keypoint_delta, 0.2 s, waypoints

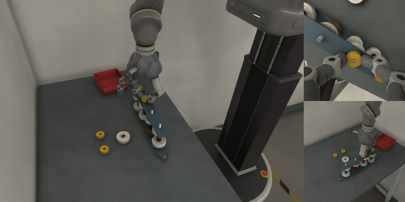R -12 511 649, 0 100 -1, -78 0 62, 20, tips 0 -24 174, 30 95 176, 0 20 176, -30 95 176. Base. Camera 629, 2 63 77, 100 -2 0

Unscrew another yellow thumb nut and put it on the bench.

R500500500489500512509500491t500531485i500500500m500456475r500500500 B500500500
